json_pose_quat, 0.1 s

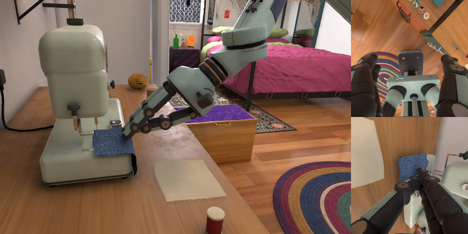R 283 -721 85, 49 -55 -68, 44 -52 73, 0, tips 0 26 174, 15 28 192, -15 27 191. L 528 -6 372, 0 0 -100, 0 -100 0, 152, tips 0 92 177, 15 -91 178, -15 -91 178. Camera 690 -418 320, -81 -46 -36, -50 86 4
{"right": {"position": [0.283, -0.721, 0.085], "rotation": [0.372, 0.859, 0.318, 0.149], "gripper": 0.000, "thumb": [0.000, 0.026, 0.174], "index": [0.015, 0.028, 0.192], "middle": [-0.015, 0.027, 0.191]}, "left": {"position": [0.528, -0.006, 0.372], "rotation": [0.001, -1.000, -0.001, -0.001], "gripper": 0.152, "thumb": [0.000, 0.092, 0.177], "index": [0.015, -0.091, 0.178], "middle": [-0.015, -0.091, 0.178]}}

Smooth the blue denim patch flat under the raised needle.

{"right": {"position": [0.284, -0.720, 0.076], "rotation": [0.372, 0.859, 0.319, 0.149], "thumb": [0.000, 0.046, 0.156], "index": [0.015, 0.019, 0.190], "middle": [-0.015, 0.020, 0.191]}}
